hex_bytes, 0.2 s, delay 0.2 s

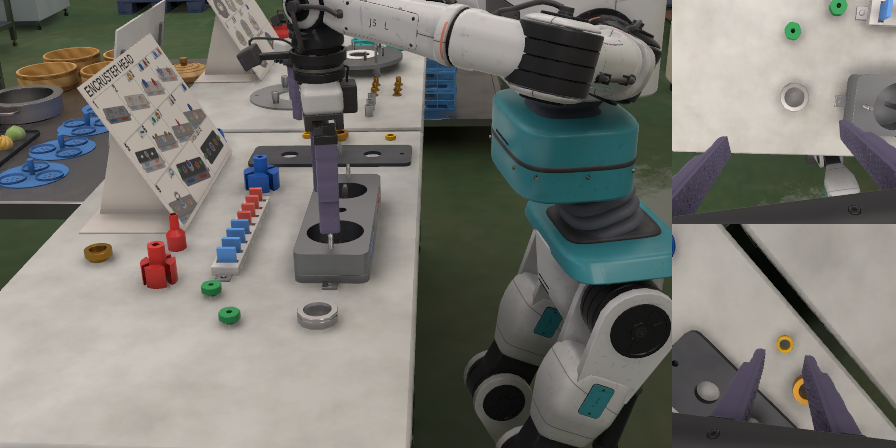R -87 570 1911, 1 100 -1, 82 0 57, 44. L -32 443 1071, 0 100 1, -8 -1 100, 128. Base. Camera 633, -2 41 91, 100 4 0

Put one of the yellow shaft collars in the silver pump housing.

80D805810800800800A7481E78C82A800800800000800800800
